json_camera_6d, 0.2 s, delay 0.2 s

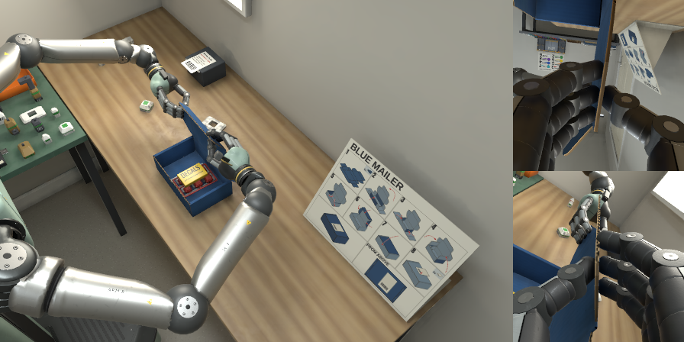R -120 -87 1249, -56 -62 54, 62 -75 -22, 0, tips 0 -9 144, 23 8 147, 0 6 146, -23 4 145. L -240 -197 1435, 57 79 -21, 79 -46 40, 0, tips 0 9 144, 23 -4 146, 0 -5 146, -23 -7 147. Base. Camera 1200, 0 -60 -80
{"right": {"position": [-0.120, -0.087, 1.249], "rotation": [-0.544, -0.216, -0.811, 0.621, -0.753, -0.216], "gripper": 0.000, "thumb": [0.000, -0.009, 0.144], "index": [0.023, 0.008, 0.147], "middle": [0.000, 0.006, 0.146], "ring": [-0.023, 0.004, 0.145]}, "left": {"position": [-0.240, -0.197, 1.435], "rotation": [-0.221, 0.395, 0.892, 0.791, -0.462, 0.401], "gripper": 0.000, "thumb": [0.000, 0.009, 0.144], "index": [0.023, -0.004, 0.146], "middle": [0.000, -0.005, 0.146], "ring": [-0.023, -0.007, 0.147]}, "base": [0.000, 0.000, 0.000]}

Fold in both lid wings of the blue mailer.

{"right": {"position": [-0.130, -0.064, 1.264], "rotation": [-0.804, 0.223, -0.551, 0.243, -0.723, -0.647], "gripper": 0.000, "thumb": [0.000, 0.021, 0.124], "index": [0.023, -0.012, 0.137], "middle": [0.000, -0.012, 0.138], "ring": [-0.023, -0.008, 0.139]}, "left": {"position": [-0.240, -0.198, 1.436], "rotation": [-0.226, 0.396, 0.890, 0.789, -0.461, 0.406], "gripper": 0.000, "thumb": [0.000, -0.020, 0.124], "index": [0.023, 0.012, 0.137], "middle": [0.000, 0.011, 0.137], "ring": [-0.023, 0.012, 0.137]}, "base": [0.000, 0.000, 0.000]}
